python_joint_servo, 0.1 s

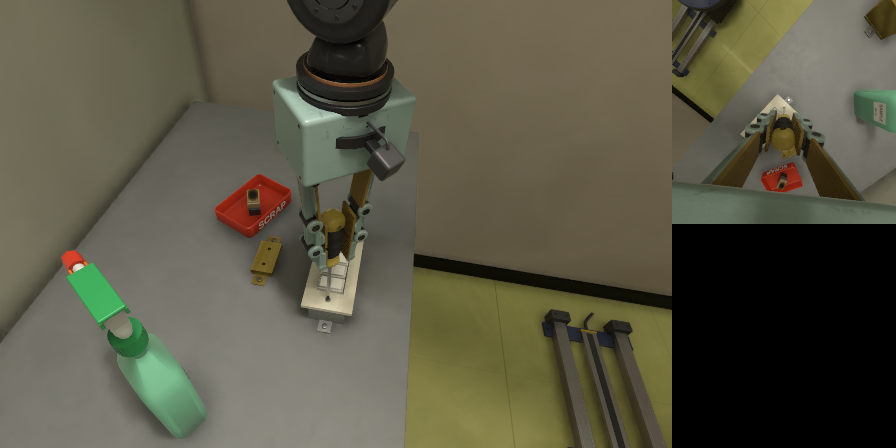R joints 12 55 77 0 47 43, 944 -197 203, 0 -1 -100, 81 58 -1, 31. Torso joints 205. Base. Camera 904 151 631, 7 -67 -74, -98 -17 5
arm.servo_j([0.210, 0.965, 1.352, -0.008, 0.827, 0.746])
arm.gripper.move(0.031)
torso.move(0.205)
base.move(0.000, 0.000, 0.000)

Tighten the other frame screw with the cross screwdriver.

arm.servo_j([0.209, 0.969, 1.344, -0.006, 0.832, 1.094])
arm.gripper.move(0.000)
